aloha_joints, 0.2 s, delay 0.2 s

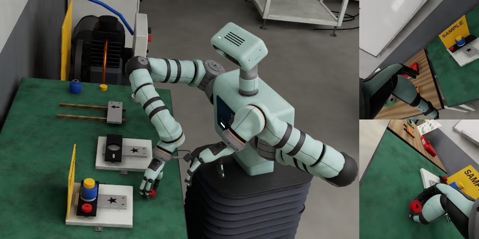R joints 113 27 -97 110 -146 71 -107, 443 100 13, 0 0 -100, 86 51 0, 25, tips 13 22 104, 18 59 105, 3 60 105. L joints 106 115 -62 114 131 -95 57, 437 400 291, 0 0 -100, -100 0 0, 81, tips 13 10 103, 18 -89 104, 3 -90 105. Torso joints 172. Base. Camera 1063 1372 1121, -41 -76 -50, -91 40 13
[1.851, 2.013, -1.075, 1.983, 2.288, -1.659, 0.993, 1.00, 0.013, 0.010, 0.103, 0.018, -0.089, 0.104, 0.003, -0.090, 0.105, 1.980, 0.479, -1.686, 1.923, -2.551, 1.247, -1.872, 0.31, 0.013, 0.022, 0.104, 0.018, 0.059, 0.105, 0.003, 0.060, 0.105, 0.172, 0.000, 0.000, 0.000]

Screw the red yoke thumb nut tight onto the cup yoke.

[1.851, 2.013, -1.075, 1.984, 2.288, -1.659, 0.993, 1.00, 0.013, 0.010, 0.103, 0.018, -0.089, 0.104, 0.003, -0.090, 0.105, 2.011, 0.502, -1.666, 1.938, -2.508, 1.254, -1.895, 0.10, 0.014, 0.035, 0.101, 0.017, 0.048, 0.103, 0.003, 0.055, 0.103, 0.173, 0.000, 0.000, 0.000]
